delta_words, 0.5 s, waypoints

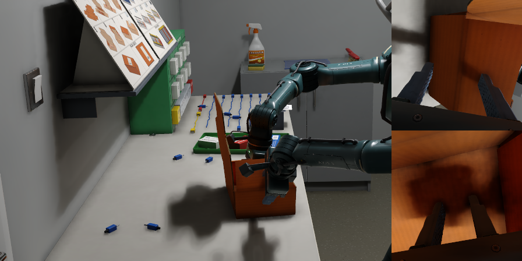R 125 651 1649, -18 98 -1, -8 0 100, 35. L 148 575 1457, -17 67 72, 8 -72 69, 64. Base. Camera 667, -2 28 96, 100 6 0

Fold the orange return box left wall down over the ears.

R down 16 tipaway 0 L left 2 down 18 away 40 tipnear 19 ccw 4 tipright 1 close 11 B500500500
